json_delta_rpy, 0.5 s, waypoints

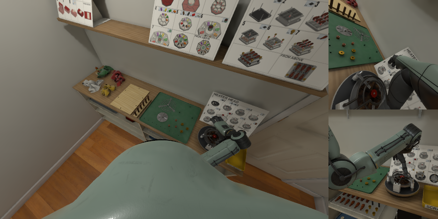R 379 -420 1033, 5 -13 -99, 100 1 5, 115, tips 19 -44 126, 27 155 126, 5 155 127, -16 155 123. Base. Camera 101 -7 1807, 56 -5 -83, -10 -100 0

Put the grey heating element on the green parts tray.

{"arm": {"position": {"x": 0.0, "y": 0.0, "z": -16.0}, "thumb": {"thumb_x": -0.1, "thumb_y": 17.3, "thumb_z": 13.4}, "index": {"index_x": -0.1, "index_y": -17.4, "index_z": 15.4}, "middle": {"middle_x": 0.0, "middle_y": -17.4, "middle_z": 15.5}, "ring": {"ring_x": 0.0, "ring_y": -17.5, "ring_z": 15.5}}, "base": {"forward": 0.2, "left": 0.0, "turn_left": 0.0}}
